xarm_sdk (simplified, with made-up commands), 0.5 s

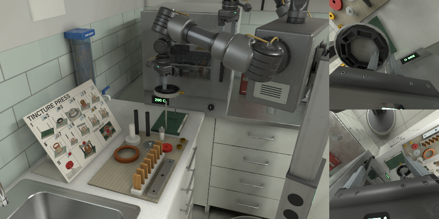R 317 -22 1386, 0 0 -100, 0 100 0, 110. L 597 73 1124, 0 0 -100, 90 -44 0, 28. Base. Camera -175 1094 1650, 53 -71 -46, -80 -60 0
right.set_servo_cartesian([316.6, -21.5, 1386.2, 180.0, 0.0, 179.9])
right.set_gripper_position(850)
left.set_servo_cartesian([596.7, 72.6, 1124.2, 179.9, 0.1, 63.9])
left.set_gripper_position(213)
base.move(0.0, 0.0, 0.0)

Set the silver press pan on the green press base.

right.set_servo_cartesian([316.3, -21.1, 1385.9, 179.9, 0.0, 179.9])
left.set_servo_cartesian([600.5, 39.8, 1033.6, 179.8, 0.1, 63.9])
left.set_gripper_position(0)
base.move(-0.1, 0.0, 0.0)
